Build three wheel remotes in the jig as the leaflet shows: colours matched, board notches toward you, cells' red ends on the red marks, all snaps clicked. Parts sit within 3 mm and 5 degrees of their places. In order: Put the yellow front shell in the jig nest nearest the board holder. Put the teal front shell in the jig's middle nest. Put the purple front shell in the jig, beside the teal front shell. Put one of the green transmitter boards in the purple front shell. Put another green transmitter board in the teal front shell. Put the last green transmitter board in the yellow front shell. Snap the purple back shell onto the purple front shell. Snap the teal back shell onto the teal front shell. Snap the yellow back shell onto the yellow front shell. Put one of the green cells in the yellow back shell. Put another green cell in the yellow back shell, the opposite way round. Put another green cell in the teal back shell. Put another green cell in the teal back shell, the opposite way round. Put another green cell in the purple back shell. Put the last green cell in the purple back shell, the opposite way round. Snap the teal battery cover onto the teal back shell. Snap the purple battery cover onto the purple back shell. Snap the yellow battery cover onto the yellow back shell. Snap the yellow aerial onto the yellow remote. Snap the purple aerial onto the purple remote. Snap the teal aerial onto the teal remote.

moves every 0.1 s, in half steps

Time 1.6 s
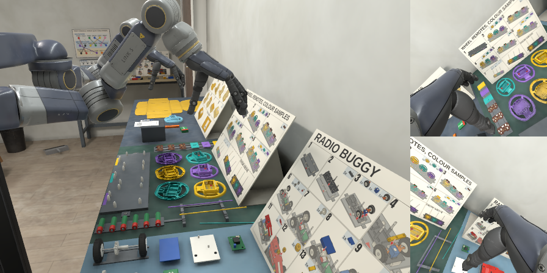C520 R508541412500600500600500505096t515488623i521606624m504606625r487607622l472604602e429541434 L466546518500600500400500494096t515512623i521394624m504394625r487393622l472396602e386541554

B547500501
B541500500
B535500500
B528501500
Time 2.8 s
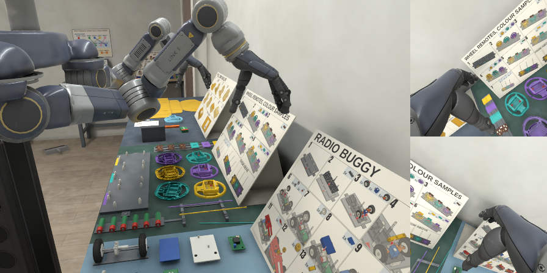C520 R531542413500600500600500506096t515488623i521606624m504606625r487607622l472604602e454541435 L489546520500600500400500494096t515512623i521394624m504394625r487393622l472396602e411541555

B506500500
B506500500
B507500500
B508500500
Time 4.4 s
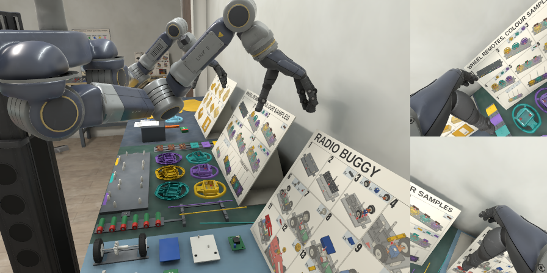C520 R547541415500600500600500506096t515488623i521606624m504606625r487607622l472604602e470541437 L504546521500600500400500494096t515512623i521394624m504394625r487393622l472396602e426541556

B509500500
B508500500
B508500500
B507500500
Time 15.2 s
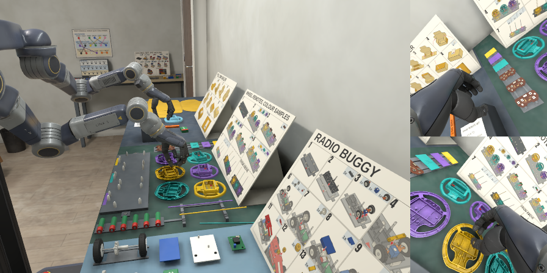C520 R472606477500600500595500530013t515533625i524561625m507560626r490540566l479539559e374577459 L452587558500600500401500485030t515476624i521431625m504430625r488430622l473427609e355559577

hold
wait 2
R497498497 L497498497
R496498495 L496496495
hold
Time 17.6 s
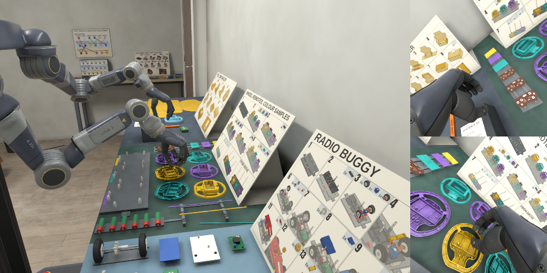C520 R472606477500600500595500531014t515533625i524561625m506561625r490540566l479539559e386590435 L452587558500600500401500485031t515476624i521431625m504430625r488430622l473427609e354559577

R497512500
R498524501
R499528498
R499522498
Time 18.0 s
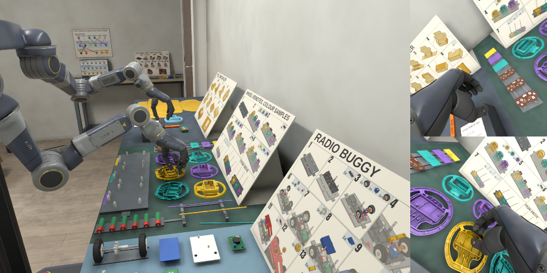C520 R472611477500600500595500531013t515533625i524561625m506561625r490540566l479539559e385591433 L452587558500600500401500485031t515476624i521431625m504430625r488430622l473427609e354559577

R499518498
R499516498
R499510498
hold
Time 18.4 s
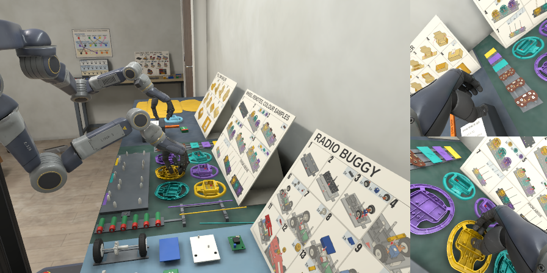C520 R472613477500600500595499531013t515533625i524561625m506560625r490540566l479539559e384591432 L452587558500600500401500485031t515476624i521431625m504430625r488430622l473427609e354559577

hold
Rt500506500i500495500
hold
Rt500506500i500495500
Rt500501499i500498499
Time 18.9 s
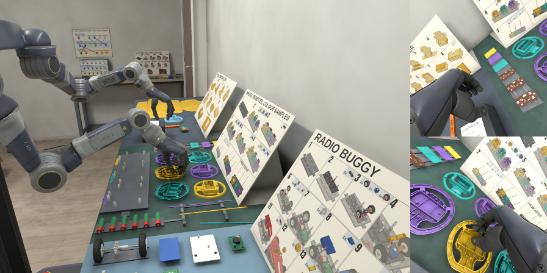C520 R472613477501600500595499531008t515536625i524559626m506560625r490540566l479539559e384591432 L452587558500600500401500485031t515476624i521431625m504430625r488430622l473427609e354559577

R497502497t501507497i499496498m500498499r500500499
Rt501512495i498493497m500495498r500500497l500500498
Rt501515495i498491497m500494498
Rr500500497l501500497
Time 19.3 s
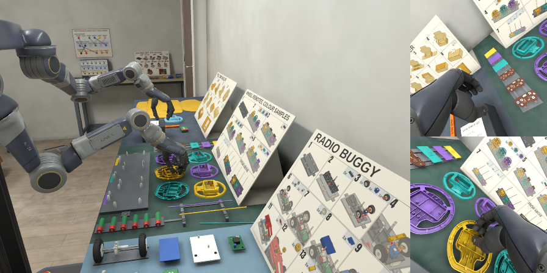C520 R472614477500600500595499531006t515538624i524559625m506559624r490540564l479539558e384592432 L452587558500600500401500485031t515476624i521431625m504430625r488430622l473427609e354559577

Rt501513496r500500497
Rr500500497l501501497
Rr500500497
hold
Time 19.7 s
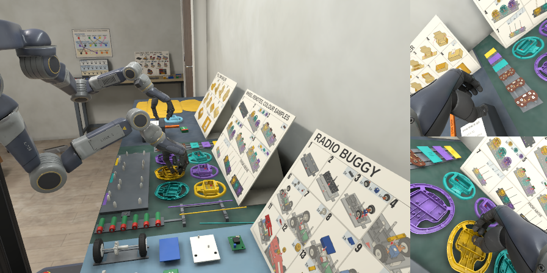C520 R472614477500600500595499531006t515538624i524558625m506559625r490540560l479540554e384592432 L452587558500600500401500485031t515476624i521431625m504430625r488430622l473427609e354559577

Rr500501497l500500498
R499494498
R499486498
R496474501t502514495r499501498l500501499
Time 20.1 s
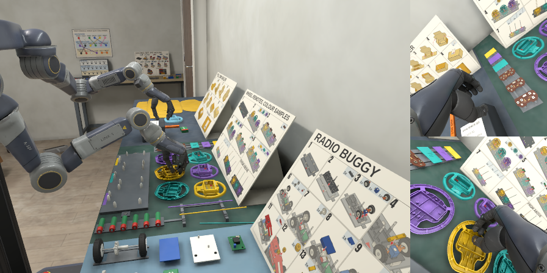C520 R472613477500600500595500531006t515538624i524558625m506559625r491541558l479540552e385591433 L452587558500600500401500485031t515476624i521431625m504430625r488430622l473427609e354559577

R491466502500502500500
R478464514500504500500
R456468532500506500500r500502499l500501499
R437478546500508500500
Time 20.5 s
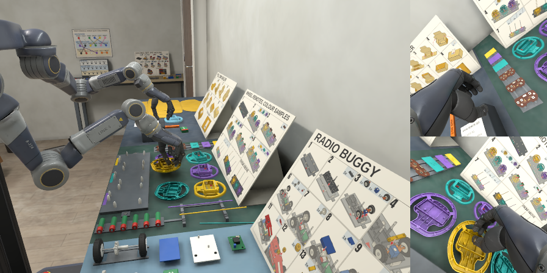C520 R467606481500600500596500528006t515538624i524558625m506559625r490542556l478541551e384591435 L452587558500600500401500485031t515476624i521431625m504430625r488430622l473427609e354559577

R425490554500508500500
R420498558500510500500
R419500559501510502500
R420500558500510503500
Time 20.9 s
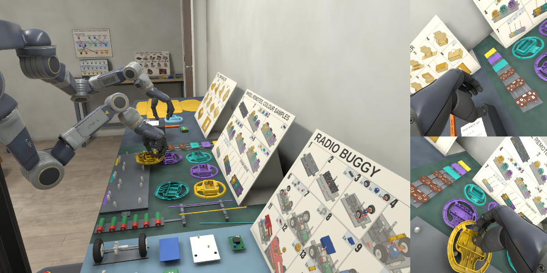C520 R450605494500600500598500521006t515538624i524558625m506559625r490543556l478542551e379591436 L452587558500600500401500485031t515476624i521431625m504430625r488430622l473427609e354559577

R425500554498508501500
R437500546500506500500
R452500533500506500500
R470498518
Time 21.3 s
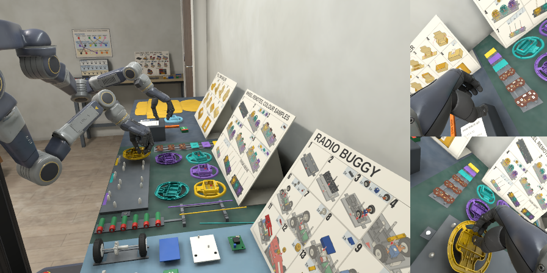C520 R436605504500600500599500515006t515538624i524558625m506559625r490543556l478542551e375590439 L452587558500600500401500485031t515476624i521431625m504430625r488430622l473427609e354559577

R487498506
hold
hold
R496506498500506500500
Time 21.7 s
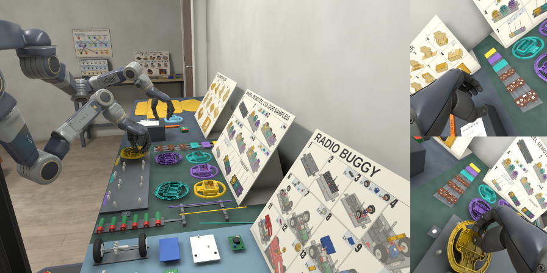C520 R435605505500600500599500515006t515538624i524558625m506559625r490543556l478542551e375590439 L452587558500600500401500485031t515476624i521431625m504430625r488430622l473427609e355559577

R493514498497510500500
R494518500
R497518500499504498500
R496518498t503513495i499493498m499494497
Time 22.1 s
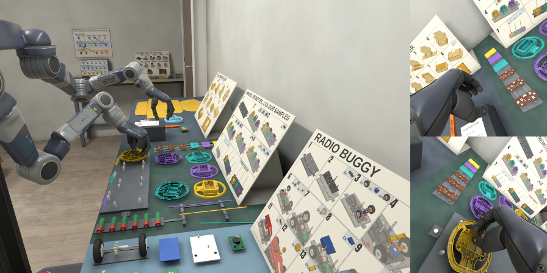C520 R434609505500600498600500510006t515538624i524558625m506559625r490543556l478542551e375590439 L452587558500600500401500485031t515476624i521431625m504430625r488430622l473427609e354559577

R496516498t502510497i499495499m499495498
Rt501503499i500498499m500498499
R499500498t499499500i500500499m501501500
R499484498t500498500i500501499m501502500
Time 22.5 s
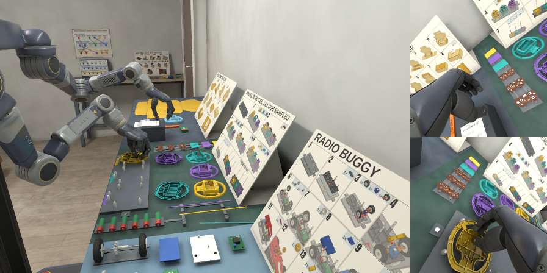C520 R434611505501600498600500510008t515537624i524559625m506560625r490543556l478542551e374591438 L452587558500600500401500485031t515476624i521431625m504430625r488430622l473427609e354559577

R499472498
R499478498
Rt500499500m500499500r500499502l500499501
Rr500498506l501498505
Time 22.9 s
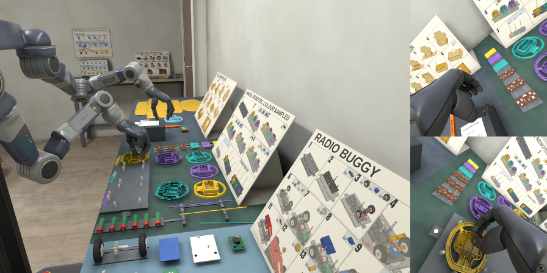C520 R434607505500600498600500510010t515535624i524559625m507561625r490543556l478541551e375590440 L452587558500600500401500485031t515476624i521431625m504430625r488430622l473427609e354559577

Rt500499500r500499504l500499504
Rr500497504l500499503 Li500499500
Rr500498504l500500502 Lt500504501i500494501m500504498r500501500
Lt500515502i498483502m500517486r500513493l501506499
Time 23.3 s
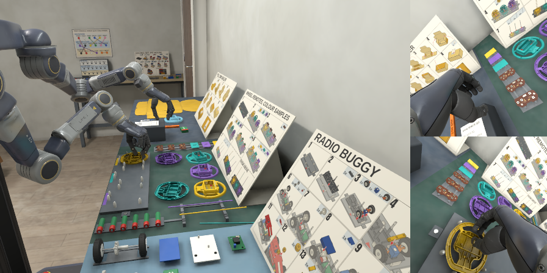C520 R434607505500600498600500510010t515534624i524559625m507560625r490539562l478540556e375590440 L452587558500600500401500485032t515477625i521429626m504431625r488430622l473427609e354559577

Rl501500502 Lt500527500i496472500m501526467r501526476l504521490
Rr500500502 Lt500530498i495472497m502519462r502528456l507534469
Rr500501501l500500502 Lt500522497m501507471r500515455l505526459
Rr500501501 Lm501499485r500502474l502509464
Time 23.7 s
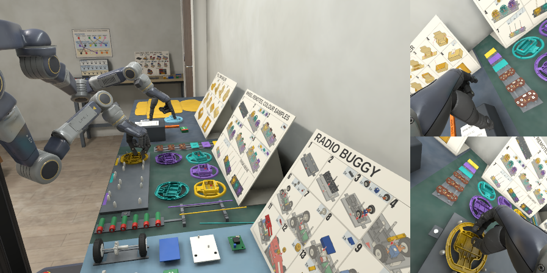C520 R434607505500600498600500510010t515534624i524559625m507560625r490539565l479540558e375590440 L452587558500600500401500485068t515509624i516396624m506456584r489461577l479462579e354559577

Rr500501501 Lm501502493r501500492l500500482
Lm500501495r501500498l501499495
R500496494t500498500i500501500m500501500l501499501 Lt500492501i499503501m500501496r501500497l500499498
R508478485 Lt500484501i499511501
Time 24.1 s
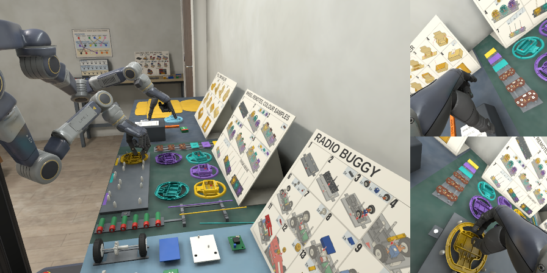C520 R434607505501600498600500510011t515534624i524560625m507560625r490540566l478539559e375590440 L452587558500600500401500485069t515510623i515395624m506457575r490460568l479461561e354559577

R517462470500502500500 Lt500485498i500511501
R535466446500506500500 Lt500488493i500512497
R551482425500506500500 Lt501487485i500512489
R558494414501508502500 Lt501490486i501514483
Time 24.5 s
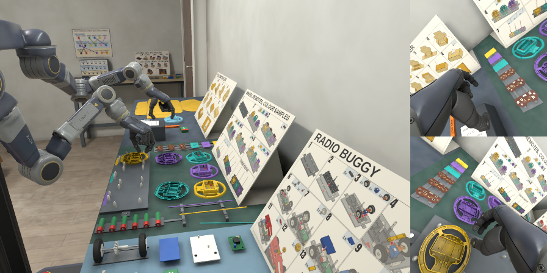C520 R442601494500600498600500507013t515532624i524560625m507561625r490540566l479539560e377591438 L452587558500600500401500485039t516490617i515414621m506457574r490460566l478461560e354559577

R558498411501508502500 Lt501489490i501511487
R560498410502508499500 Lt501490495i502510493
R560498410502508499500e507506484 Lt500493497i499500501
R559500412500508500500 Lt501487496i501507496m500500498r500500498l501500498
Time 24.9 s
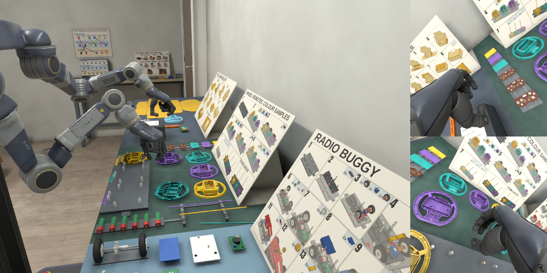C520 R455600475500600500600500500013t515532624i524560625m507561625r490540566l479539560e379592433 L452587558500600500401500485021t517477606i516427609m506457574r490460566l478461560e354559577

R559500412500506500500 Lt500500501i500503499m500499500r500499500l501500500
R558500411502508499500 Lt500502501m500500501r500500501
R558502411502508499500 Lt500503501i500503500m500500501r500500501
R555510416500508500500 Lt501491497i502511496m500500497r500500497l500500498
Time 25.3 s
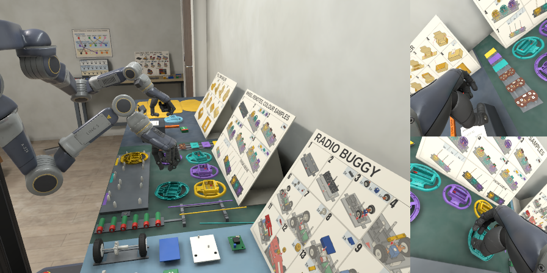C520 R468601457499600500600501495013t515532624i524560625m507561625r490540566l479539560e383593430 L452587558500600500401500485017t517476606i517430607m506457574r490460566l479461560e354559577

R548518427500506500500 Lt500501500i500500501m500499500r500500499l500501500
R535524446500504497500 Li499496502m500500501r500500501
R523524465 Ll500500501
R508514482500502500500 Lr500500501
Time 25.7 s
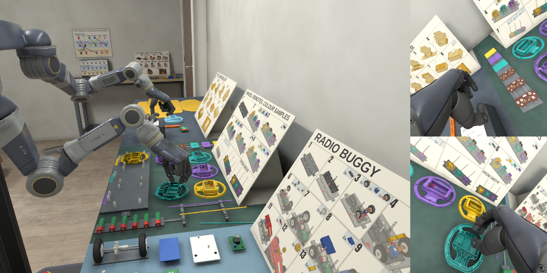C520 R477606445500600500600500492013t515532624i524560625m507561625r490540566l479539560e385593428 L452587558500600500401500485017t517476606i517431608m506456574r490460566l479461560e354559577

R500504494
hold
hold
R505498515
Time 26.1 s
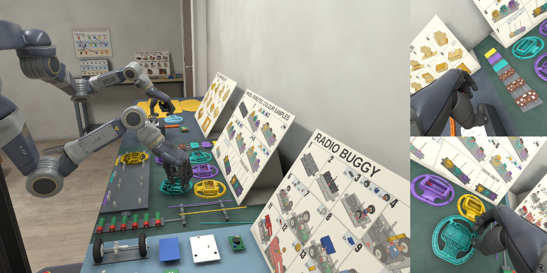C520 R477606444499600500600501491013t515532624i524560625m507561625r490540566l479539560e385593428 L452587558500600500401500485018t517476606i517430608m506456574r490460566l479461560e354559577

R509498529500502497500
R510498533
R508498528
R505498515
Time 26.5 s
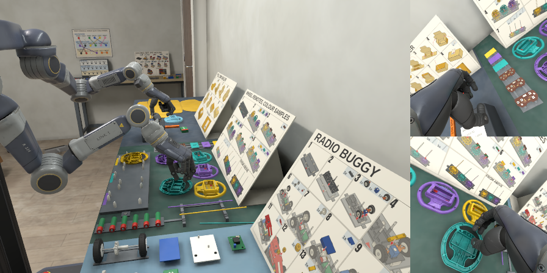C520 R479606451500600500600500490013t515532624i524560625m507561625r490540566l479539560e387591431 L452587558500600500401500485018t517476606i517430608m506456574r490460566l479461560e354559577

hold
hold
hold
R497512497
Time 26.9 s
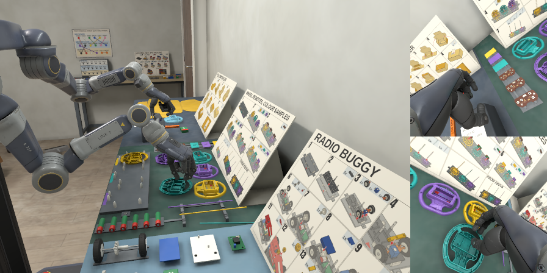C520 R480606451501600500600499490013t515532624i524560625m507561625r490540566l479539560e387591431 L452587558500600500401500485018t517476606i517430608m506456574r490460566l479461560e354559577

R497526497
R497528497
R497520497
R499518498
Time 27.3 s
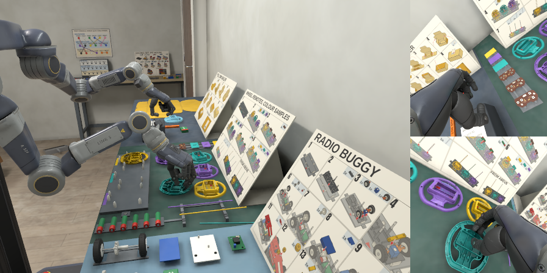C520 R479612451501600500600500490013t515532624i524560625m507561625r490540566l479539560e385592430 L452587558500600500401500485018t517476606i517430608m506456574r490460566l479461560e354559577

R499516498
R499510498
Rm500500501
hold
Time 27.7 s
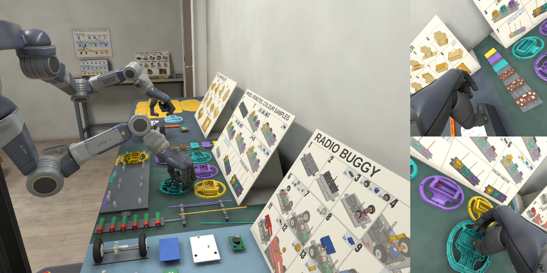C520 R479614451501600500600499490013t515532624i524560625m507560625r490540566l479539560e385593429 L452587558500600500401500485018t517476606i517430608m506456574r490460566l479461560e354559577

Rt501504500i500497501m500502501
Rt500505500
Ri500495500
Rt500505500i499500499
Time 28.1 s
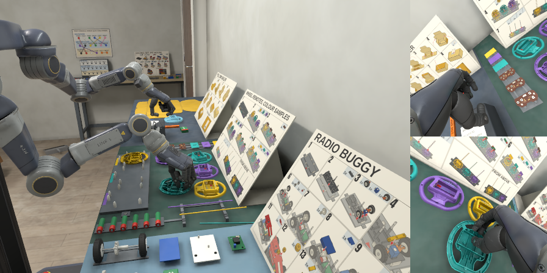C520 R480614451501600500600499490008t515536625i525559626m507560625r490540566l479539560e385593429 L452587558500600500401500485018t517476606i517430608m506456574r490460566l479461560e354559577

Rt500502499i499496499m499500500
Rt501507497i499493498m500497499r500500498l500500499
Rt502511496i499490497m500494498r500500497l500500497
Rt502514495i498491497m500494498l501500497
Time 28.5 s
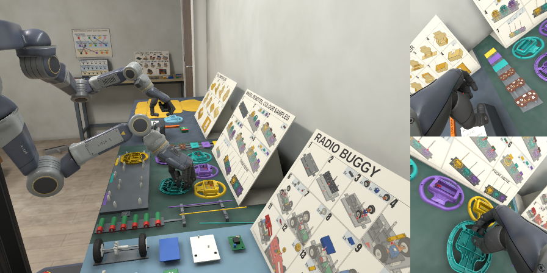C520 R480614451501600500600499490006t515537624i525557626m507558624r490540564l479539558e385593429 L452587558500600500401500485018t517476606i517430608m506456574r490460566l479461560e354559577

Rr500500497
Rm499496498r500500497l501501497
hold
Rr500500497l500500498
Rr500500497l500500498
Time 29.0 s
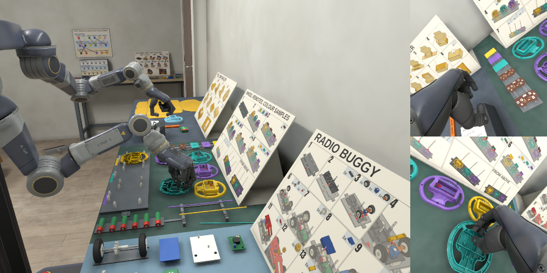C520 R480614451501600500600499490006t515537624i524558626m506558624r491540560l479539554e385593429 L452587558500600500401500485018t517476606i517430608m506456574r490460566l479461560e354559577

hold
R497492497r499501498l500501498
R497482497
R496470501500500500500
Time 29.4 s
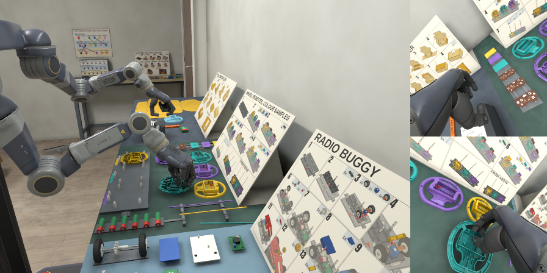C520 R479611451500600500600500490006t515537624i524557626m506559624r490541558l479540552e385592429 L452587558500600500401500485018t517476606i517430608m506456574r490460566l479461560e354559577

R488466505r500501499l500501499
R466466516500494500500
R442472528500488500500
R423484537500486500500r500501499
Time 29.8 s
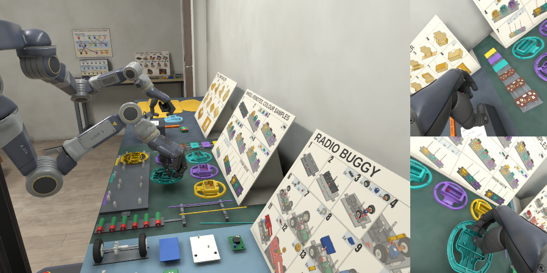C520 R470605456501600500600499496006t515537624i524557626m506559624r490542557l478541551e383593429 L452587558500600500401500485018t517476606i517430608m506456574r490460566l479461560e354559577

R414494541500486500500
R410500543500484500500
R412502541501484502500
R417502542501484502500
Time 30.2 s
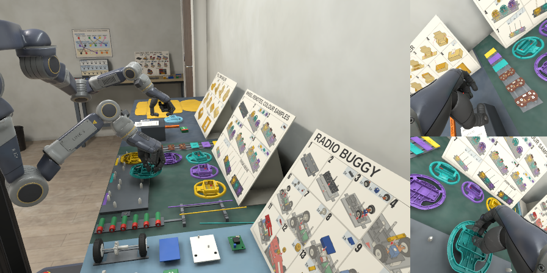C520 R451605465501600500600499508006t515537624i524557626m506559624r490542556l478541551e375596422 L452587558500600500401500485018t517476606i517430608m506456574r490460566l479461560e354559577

R425502538500486503500
R440502528498490501500
R459500519500492500500
R478500508
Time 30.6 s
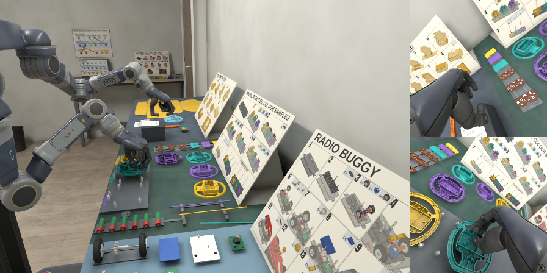C520 R440605471501600500599499515006t515537624i524557626m506559624r490542556l478541551e371597417 L452587558500600500401500485018t517476606i517430608m506456574r490460566l479461560e354559577

hold
hold
R499498498t501513495r500501499
R497500500
R494506500503502497500
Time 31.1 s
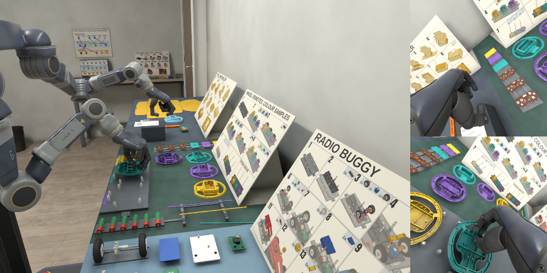C520 R440605471500600500599500515006t514538624i524557626m506559624r490543556l478541551e371597417 L452587558500600500401500485018t517476606i517430608m506456574r490460566l479461560e354559577

R493514498505506496500
R495516497505506496500
R496516498
R499516498
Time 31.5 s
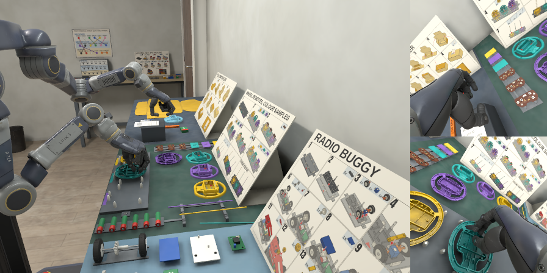C520 R439609471503600503599497512006t514537624i524557626m506559624r490543556l478541551e369598413 L452587558500600500401500485018t517476606i517430608m506456574r490460566l479461560e354559577

R499516498t502509497i499494498m500496499
Rt501503499i500498499m500499499
R499500498t500499500i500501500m500501500
R499486498t500499500i500501500m500501500
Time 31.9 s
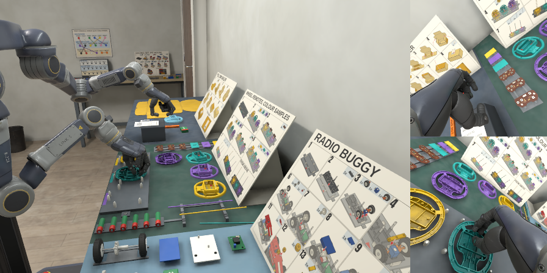C520 R439611472503600503599497512008t514537624i524558626m506560624r490543556l478541551e369598412 L452587558500600500401500485018t517476606i517430608m506456574r490460566l479461560e354559577

R499474498t500499500
R500478497
hold
Rt501499500i500502500m500499500r500499502l500498502
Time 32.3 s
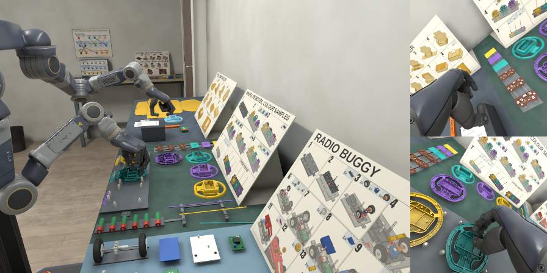C520 R439607472503600503599497512009t514536624i524559626m506560625r490543556l478541551e370597414 L452587558500600500401500485018t517476606i517430608m506456574r490460566l479461560e354559577

R497500497r500498506l500498505
R499496498t501498501m500500501r500499505l500499504
R505480509r500499503
R515464521499498498500m500501500r500498504l501500502e514492551
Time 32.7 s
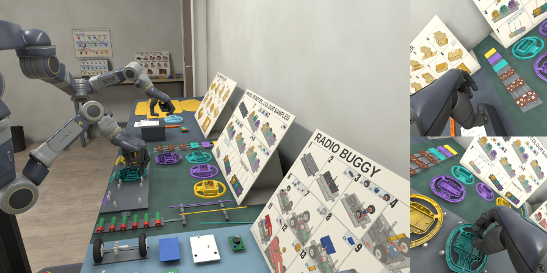C520 R440606472503600503599497512012t515534624i524561626m506560625r490541561l478540555e371597416 L452587557500600500401500485018t517476606i517430608m506456574r490460566l479461560e354559577

R532466541497496500500t500499500
R548478562498494501500
R557488570498494501500r500500502l500500502
R558496574498492501500
